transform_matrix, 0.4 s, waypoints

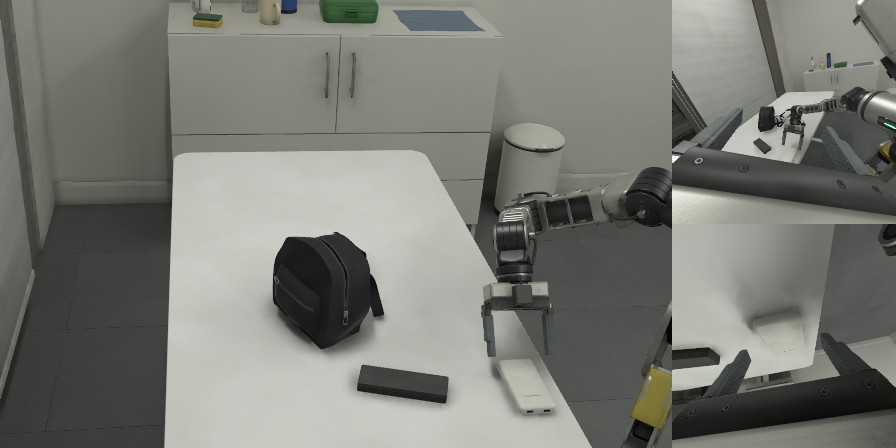R 379 -306 50, 46 45 -77, -69 72 0, 98. L 428 67 437, -22 -97 -7, -87 23 -43, 110. Camera 1678 181 1008, -72 -51 -47, -60 80 5
right matrix: -0.551 -0.694 0.464 0.379 -0.532 0.720 0.445 -0.306 -0.643 -0.002 -0.766 0.050; gripper: 0.098
left matrix: -0.432 -0.874 -0.224 0.428 0.036 0.232 -0.972 0.067 0.901 -0.428 -0.069 0.437; gripper: 0.110

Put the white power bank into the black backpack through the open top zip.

right matrix: -0.551 -0.694 0.464 0.382 -0.533 0.720 0.444 -0.305 -0.642 -0.002 -0.767 0.028; gripper: 0.085
